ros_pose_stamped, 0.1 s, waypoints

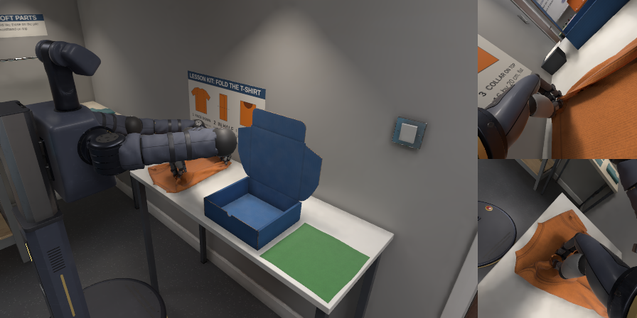R 421 -39 854, 1 -17 -99, -6 98 -17, 0, tips 16 46 121, 19 60 126, 4 55 125, -13 51 122, -27 53 110. L 682 -52 847, 18 -35 -92, -5 93 -37, 0, tips 18 -49 121, 23 -59 127, 4 -49 124, -13 -47 122, -28 -49 110. Base. Camera -269 -1077 1549, 64 63 -44, 70 -71 1
right_pose: {position: {x: 0.4211, y: -0.0395, z: 0.8542}, orientation: {x: -0.028, y: 0.996, z: -0.086, w: 0.001}}
right_gripper: {position: 0.0000}
right_thumb: {thumb_x: 0.0164, thumb_y: 0.0462, thumb_z: 0.1209}
right_index: {index_x: 0.0189, index_y: 0.0596, index_z: 0.1262}
right_middle: {middle_x: 0.0044, middle_y: 0.0546, middle_z: 0.1246}
right_ring: {ring_x: -0.0128, ring_y: 0.0506, ring_z: 0.1221}
right_little: {little_x: -0.0275, little_y: 0.0527, little_z: 0.1096}
left_pose: {position: {x: 0.6820, y: -0.0515, z: 0.8467}, orientation: {x: -0.043, y: 0.978, z: -0.185, w: 0.086}}
left_gripper: {position: 0.0000}
left_thumb: {thumb_x: 0.0183, thumb_y: -0.0486, thumb_z: 0.1212}
left_index: {index_x: 0.0234, index_y: -0.0590, index_z: 0.1274}
left_middle: {middle_x: 0.0043, middle_y: -0.0494, middle_z: 0.1240}
left_ring: {ring_x: -0.0128, ring_y: -0.0469, ring_z: 0.1216}
left_little: {little_x: -0.0281, little_y: -0.0493, little_z: 0.1096}
base: {forward: 0.0000, left: 0.0000, turn_left: 0.000}

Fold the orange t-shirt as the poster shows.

right_pose: {position: {x: 0.4210, y: -0.0334, z: 0.8520}, orientation: {x: -0.028, y: 0.996, z: -0.082, w: 0.002}}
right_thumb: {thumb_x: 0.0191, thumb_y: 0.0694, thumb_z: 0.1078}
right_index: {index_x: 0.0200, index_y: 0.0381, index_z: 0.1173}
right_middle: {middle_x: 0.0050, middle_y: 0.0463, middle_z: 0.1206}
right_ring: {ring_x: -0.0128, ring_y: 0.0508, ring_z: 0.1220}
right_little: {little_x: -0.0274, little_y: 0.0527, little_z: 0.1096}
left_pose: {position: {x: 0.6821, y: -0.0464, z: 0.8457}, orientation: {x: -0.043, y: 0.978, z: -0.185, w: 0.086}}
left_thumb: {thumb_x: 0.0164, thumb_y: -0.0549, thumb_z: 0.1186}
left_index: {index_x: 0.0204, index_y: -0.0430, index_z: 0.1216}
left_middle: {middle_x: 0.0046, middle_y: -0.0489, middle_z: 0.1233}
left_ring: {ring_x: -0.0128, ring_y: -0.0477, ring_z: 0.1216}
left_little: {little_x: -0.0280, little_y: -0.0497, little_z: 0.1096}
base: {forward: 0.0011, left: 0.0000, turn_left: -0.001}
